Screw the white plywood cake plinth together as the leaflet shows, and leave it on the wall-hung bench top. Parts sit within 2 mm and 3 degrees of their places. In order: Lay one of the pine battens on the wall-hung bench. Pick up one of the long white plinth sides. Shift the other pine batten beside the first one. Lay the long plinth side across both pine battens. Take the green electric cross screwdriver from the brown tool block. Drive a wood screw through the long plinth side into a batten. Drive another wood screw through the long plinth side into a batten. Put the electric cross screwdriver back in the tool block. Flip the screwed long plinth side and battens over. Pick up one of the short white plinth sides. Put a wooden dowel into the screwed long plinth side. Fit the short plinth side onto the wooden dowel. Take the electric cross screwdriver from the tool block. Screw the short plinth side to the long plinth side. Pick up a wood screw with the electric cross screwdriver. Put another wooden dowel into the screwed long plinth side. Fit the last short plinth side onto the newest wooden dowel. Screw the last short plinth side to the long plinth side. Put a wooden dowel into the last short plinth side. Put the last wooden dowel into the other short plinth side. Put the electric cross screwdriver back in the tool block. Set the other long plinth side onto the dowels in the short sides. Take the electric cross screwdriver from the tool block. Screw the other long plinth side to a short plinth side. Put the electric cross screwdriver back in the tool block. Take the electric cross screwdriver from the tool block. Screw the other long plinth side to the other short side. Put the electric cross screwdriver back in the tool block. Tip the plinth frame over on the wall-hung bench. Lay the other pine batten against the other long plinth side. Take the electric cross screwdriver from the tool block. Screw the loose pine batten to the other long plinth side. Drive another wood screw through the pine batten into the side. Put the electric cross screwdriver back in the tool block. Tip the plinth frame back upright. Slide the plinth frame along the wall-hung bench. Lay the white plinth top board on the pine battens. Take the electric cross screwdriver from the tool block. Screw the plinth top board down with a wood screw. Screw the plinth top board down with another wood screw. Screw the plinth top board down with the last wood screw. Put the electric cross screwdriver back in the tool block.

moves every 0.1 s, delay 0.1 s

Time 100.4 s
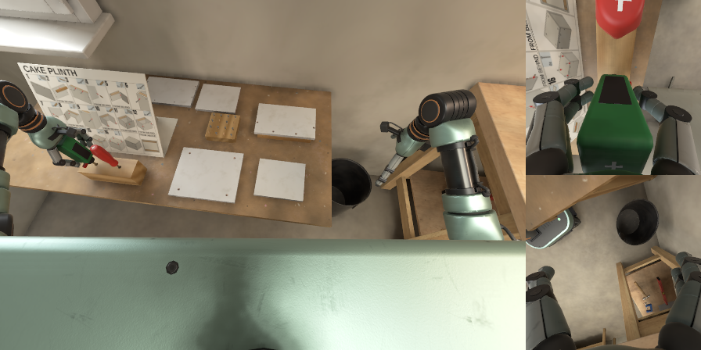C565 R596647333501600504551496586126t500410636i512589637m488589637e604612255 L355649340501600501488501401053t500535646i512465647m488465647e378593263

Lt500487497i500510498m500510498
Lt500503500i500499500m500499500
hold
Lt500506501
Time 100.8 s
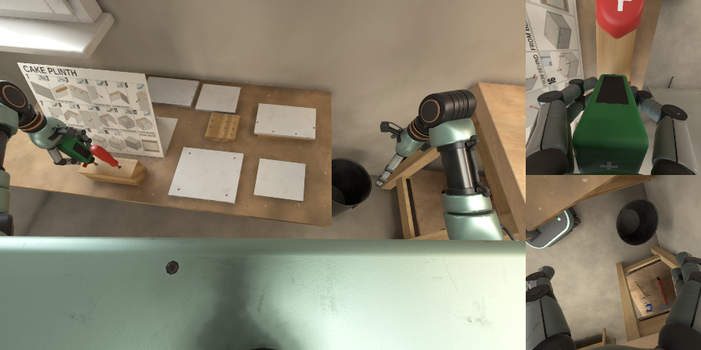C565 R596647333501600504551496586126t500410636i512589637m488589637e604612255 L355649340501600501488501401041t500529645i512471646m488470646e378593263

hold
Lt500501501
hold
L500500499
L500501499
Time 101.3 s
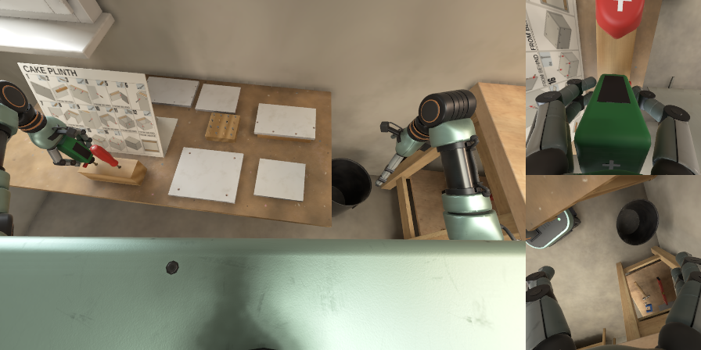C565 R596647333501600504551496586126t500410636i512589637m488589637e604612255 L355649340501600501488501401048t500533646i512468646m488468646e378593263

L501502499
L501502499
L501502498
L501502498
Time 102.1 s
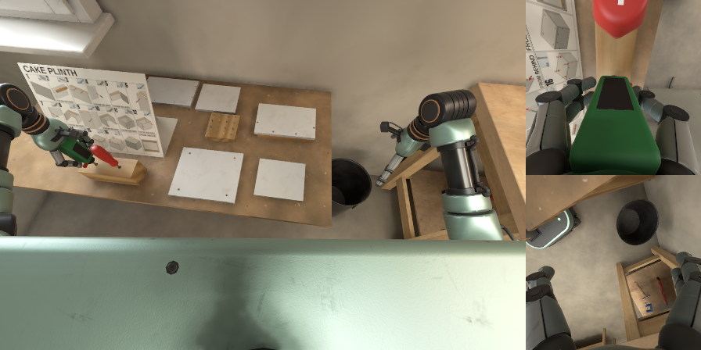C565 R596647333501600504551496586126t500410636i512589637m488589637e604612255 L355652340501600501488501401048t500533646i512468646m488468646e379594263

L501500499
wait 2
L500500499
L500501499
hold
L501502499
hold
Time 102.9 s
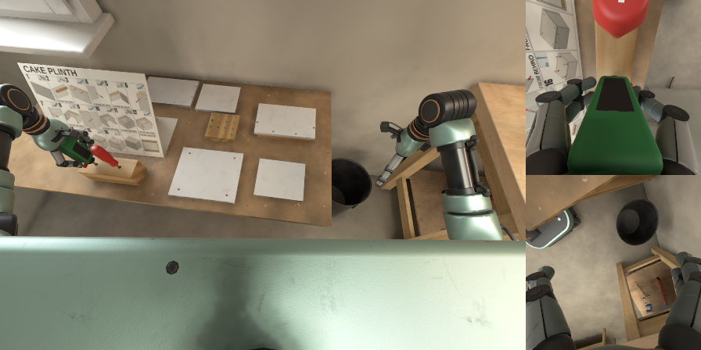C565 R596647333501600504551496586126t500410636i512589637m488589637e604612255 L355652340501600501488501401048t500533646i512468646m488468646e379594263

hold
hold
Li500499501
hold
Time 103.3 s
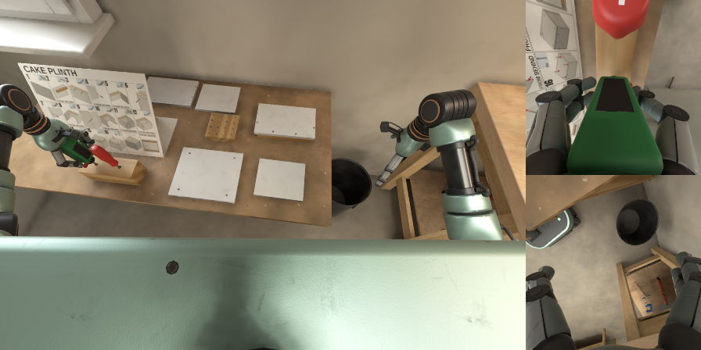C565 R596647333501600504551496586126t500410636i512589637m488589637e604613255 L355652340501600501488501401048t500533646i512468646m488468646e379594264

hold
hold
hold
Lt500494500i500506500m500504501
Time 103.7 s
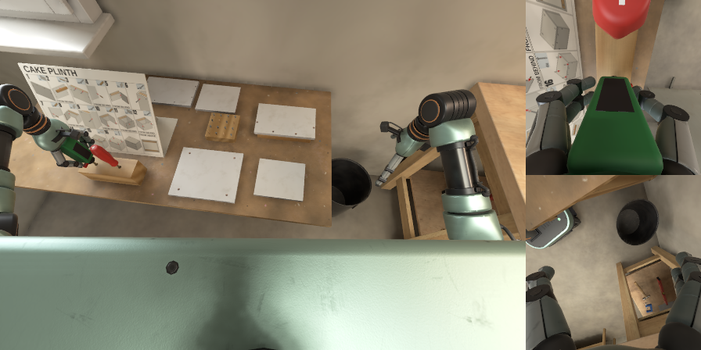C565 R596647333501600504551496586126t500410636i512589637m488589637e604613255 L355652340501600501488501401048t500533646i512467647m488468646e379594264

Li500501500
Lm500505500
Lt500499500m500506500
L500502499m500506500
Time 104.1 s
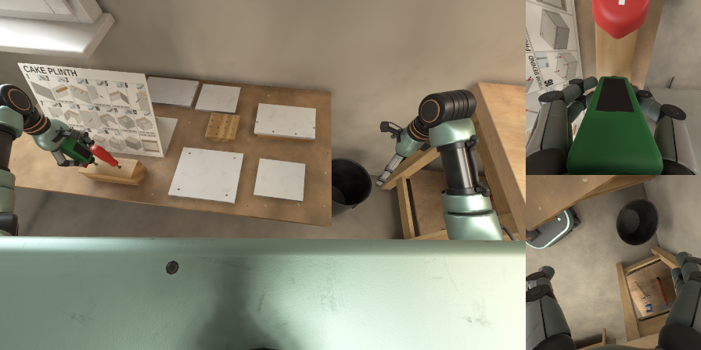C565 R596647333501600504551496586126t500410636i512589637m488589637e604613255 L355652340501600501488501401041t500529646i512469647m488472647e379594264

Lt500485495i500513497m500510497
Lt500468487i500526492m500522492
Lt500456475i500535486m500534485
Lt500456475m500534485
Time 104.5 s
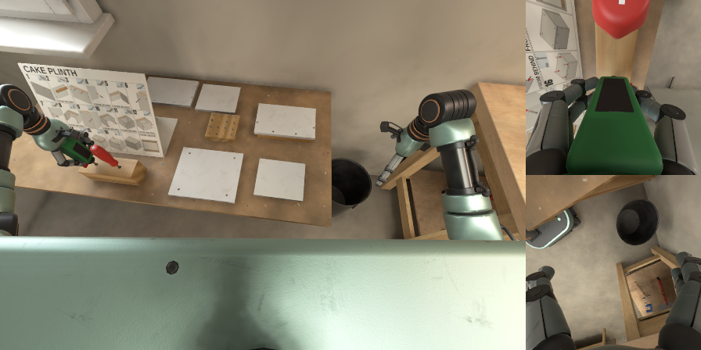C565 R596647333501600504551496586126t500410636i512589637m488589637e604613255 L355652340501600501488501401036t500527645i512474646m488474647e379594264

Lt500456474i500533486m500535484
hold
hold
hold
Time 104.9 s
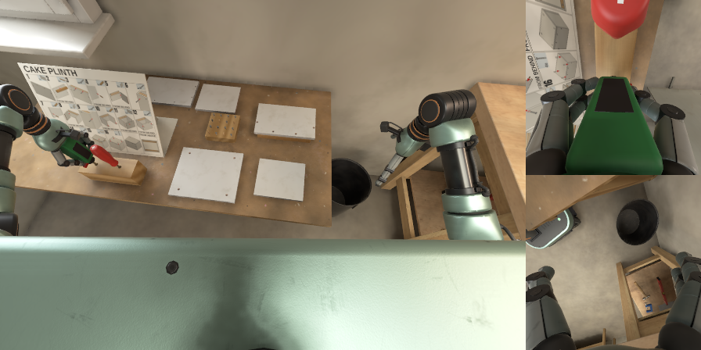C565 R596647333501600504551496586126t500410636i512589637m488589637e604613255 L355652340501600501488501401035t500526645i512474646m488474646e379594264

hold
hold
hold
hold
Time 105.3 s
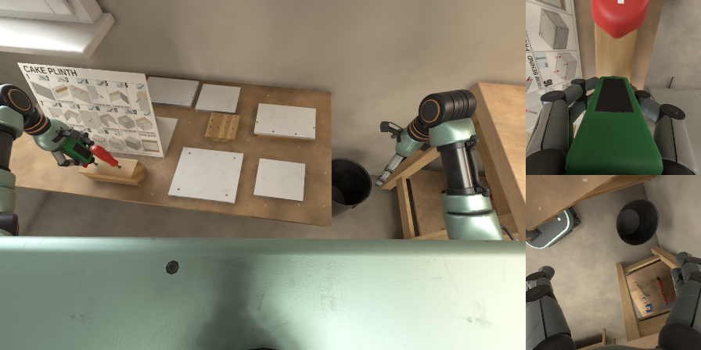C565 R596647333501600504551496586126t500410636i512589637m488589637e604613255 L355652340501600501488501401035t500526645i512474646m488474646e379594264

hold
L500492499
L500482499
L500468500
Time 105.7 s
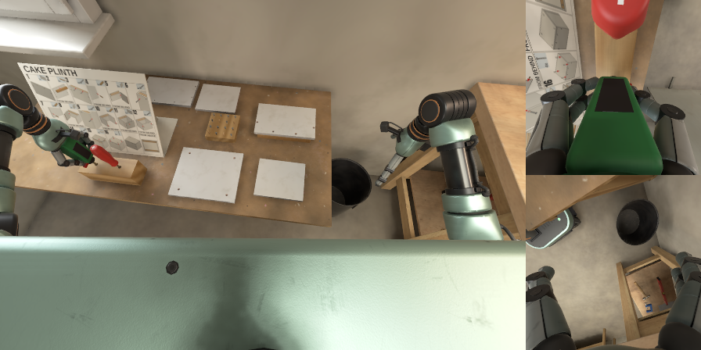C565 R596647333501600504551496586126t500410636i512589637m488589637e604612255 L355652340501600501488501401035t500526645i512474646m488474646e379594263

L501459500
L504450503501502500500
L508447509503505500500
L517454519506510500500
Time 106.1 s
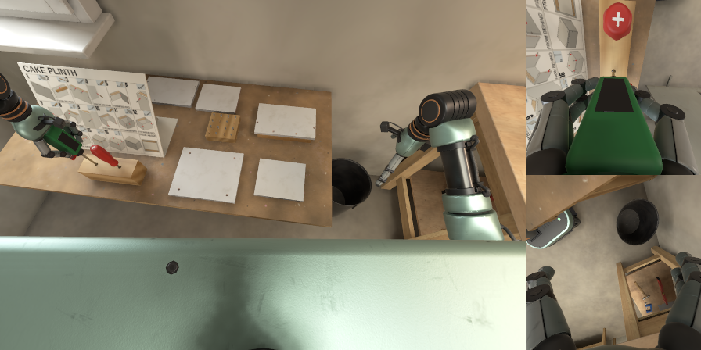C565 R596647333501600504551496586126t500410636i512589637m488589637e605612255 L356637340501600501487501401035t500526645i512474646m488474646e375589263

L524464525508514501500
L529471526508517501500
L531475522508517501500
L534479519508517501500
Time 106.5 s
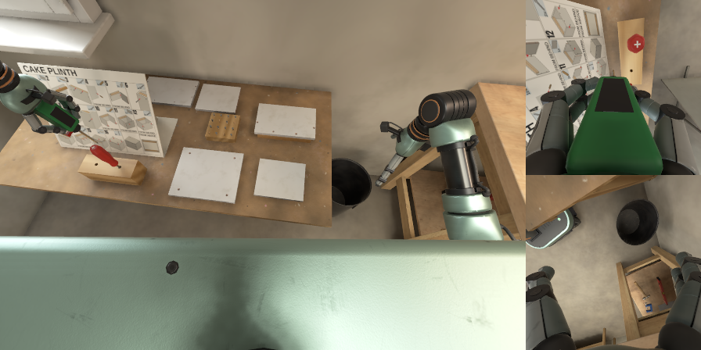C565 R596647333501600504551496586126t500410636i512589637m488589637e605612255 L365621350501599511468511406035t500526645i512474646m488474646e377587269

L536482516507518502500
L537485512507517503500
L540488511507517504500
L542490509507517504500
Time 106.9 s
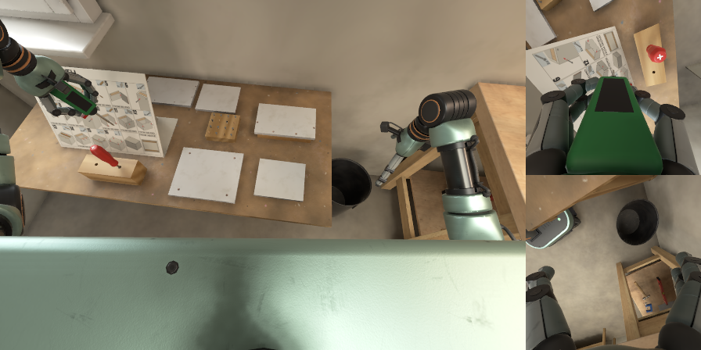C565 R596647333501600504551496586126t500410636i512589637m488589637e605612255 L379613358502598521445519418035t500526645i512474646m488474646e382591274

L543492507507517504500
L546494504508516505500
L550496502509516506500
L553501500508514506500
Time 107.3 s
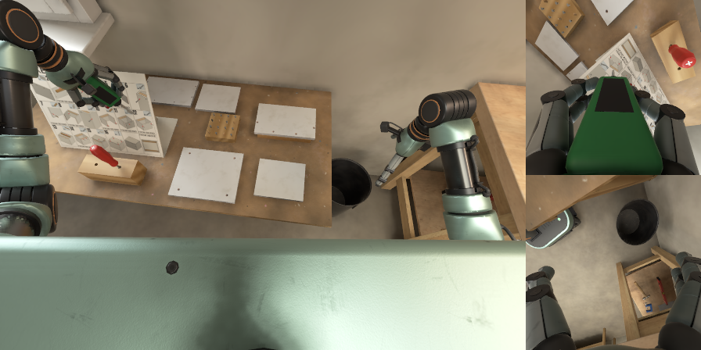C565 R596647333501600504551496586126t500410636i512589637m488589637e604612255 L398611362502595531426522437035t500526645i512474646m488474646e391599278

L555506498508512506500
L548512494506508504500
L540516491505505503500
L531518489
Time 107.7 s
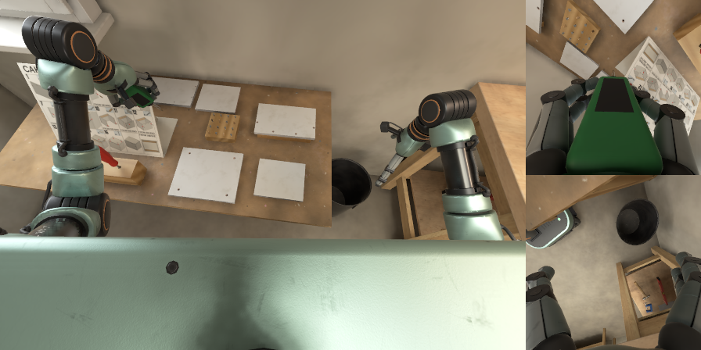C565 R596647333501600504551496586126t500410636i512589637m488589637e604612255 L419614362500591541414521453035t500526645i512474646m488474646e409611278

L522516490501501500500
L515513492500501500500
L509508494
L504503497
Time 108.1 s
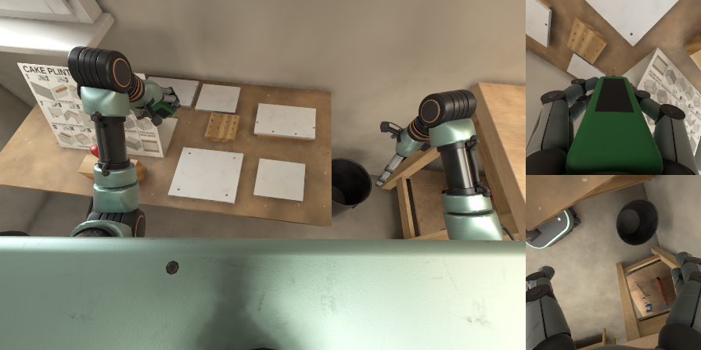C565 R596647333501600504551496586126t500410636i512589637m488589637e604612255 L430621358500590543413521456035t500526645i512474646m488474646e424620272

L501500498
hold
hold
hold
hold
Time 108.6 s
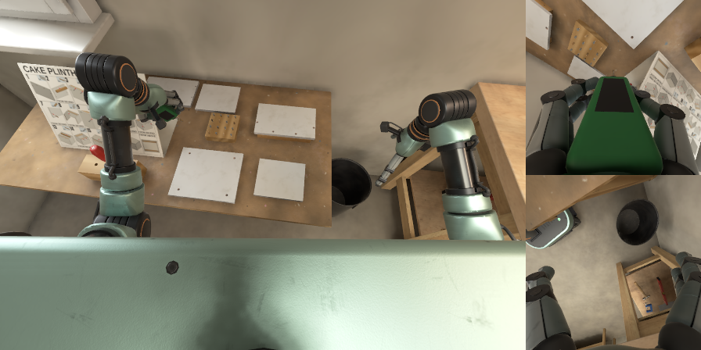C565 R596647333501600504551496586126t500410636i512589637m488589637e604612255 L431622358500590543413521456035t500526645i512474646m488474646e424620271

L499498499
hold
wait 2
B500496500
B498484498
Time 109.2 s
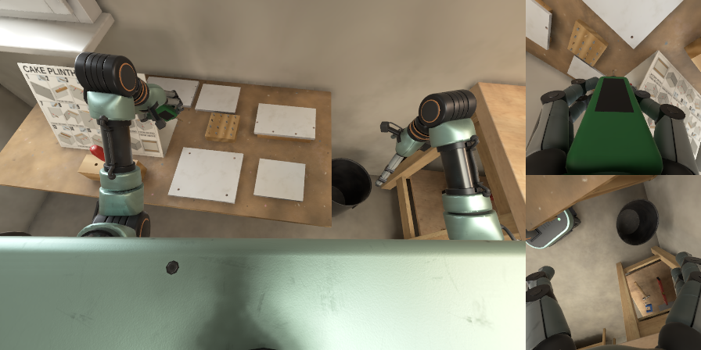C565 R596647333501600504551496586126t500410636i512589637m488589637e604612255 L431622358500590543413521456035t500526645i512474646m488474646e424620271

B496468496
B494454494
Lt500457475i500532487m500536483 B493447493
B493447493
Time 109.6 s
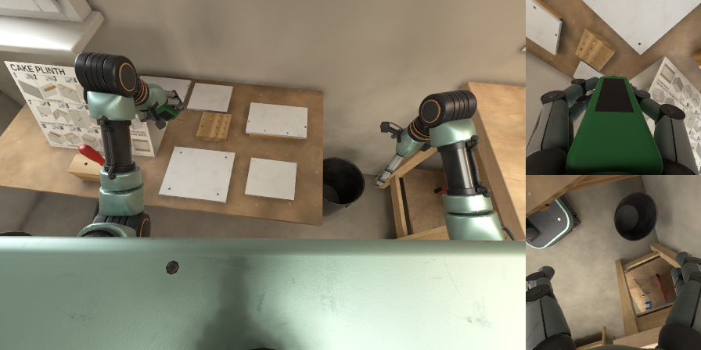C565 R597647332502600504551496586126t500410636i512589637m488589637e609612254 L432623358501590543413522456035t500526645i512474646m488474646e429620271

B495455495
B497469496
B498486498
hold
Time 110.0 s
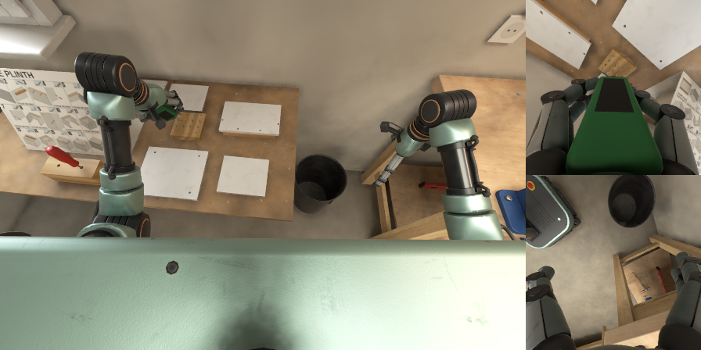C565 R594648333500600504551497586126t500410636i512589637m488589637e601613255 L430622358499590543412521456035t500526645i512474646m488474646e421620272

hold
hold
L503497499500501500500
hold
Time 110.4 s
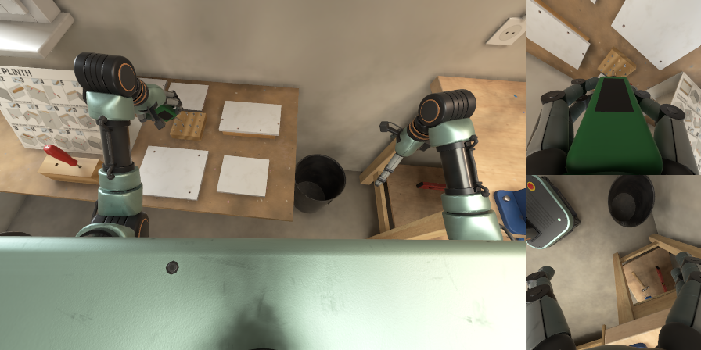C565 R596647333502600504551496586126t500410636i512589637m488589637e605612255 L431623358500590543413521456035t500526645i512474646m488474646e425620271

hold
L499498498
hold
hold
